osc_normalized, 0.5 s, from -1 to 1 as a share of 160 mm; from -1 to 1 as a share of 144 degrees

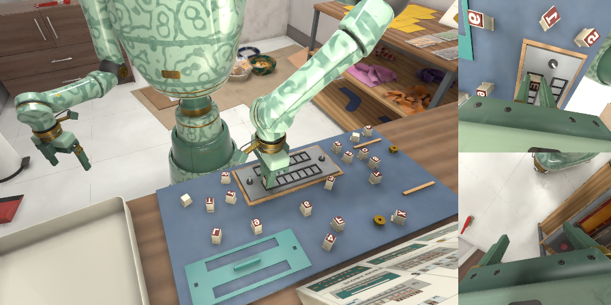R 365 -303 2, 0 0 -100, 0 100 0, 110. L 364 319 50, 0 0 -100, -84 -55 0, 19. Base. Camera 829 348 585, -70 -19 -69, -22 97 -5

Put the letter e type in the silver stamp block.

[0.000, 0.000, 0.000, 0.000, 0.000, 0.000, -1.00, 0.003, -0.003, -0.003, 0.001, 0.001, 0.000, 0.38, 0.000, 0.000, 0.000]
